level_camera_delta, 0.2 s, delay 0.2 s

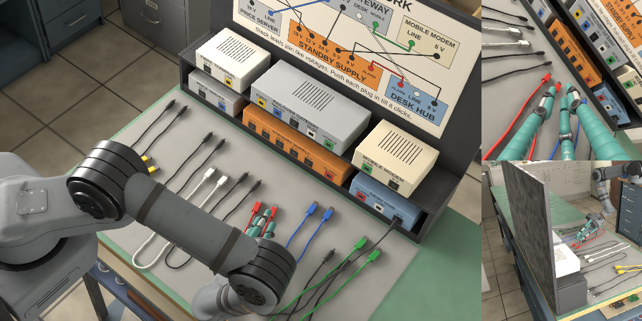R 101 1214 744, 37 34 86, 14 -94 31, 25. Base. Camera 1257, 3 80 60, 100 -4 0

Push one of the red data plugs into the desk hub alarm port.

R508501518500499500500 B500500500
